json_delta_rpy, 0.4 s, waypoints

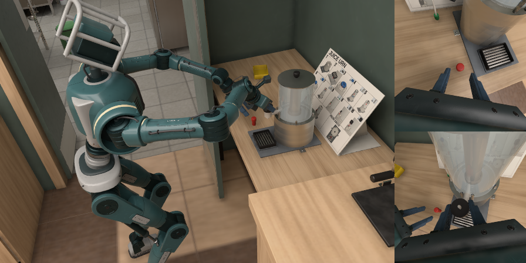R 644 -139 189, 63 18 -76, 28 -96 0, 38. L 625 16 82, 44 -35 -83, -63 -78 -1, 45. Base. Camera 23 -1208 1080, 21 75 -63, 93 -36 -12

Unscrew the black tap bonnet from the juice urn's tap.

{"right": {"position": {"x": 0.0, "y": 1.9, "z": 0.1}, "rotation": {"roll": 0.6, "pitch": -0.3, "yaw": 30.1}, "grip": 0.00}, "left": {"position": {"x": 0.5, "y": 0.1, "z": -0.6}}, "base": {"forward": 0.1, "left": -0.2, "turn_left": 0.0}}
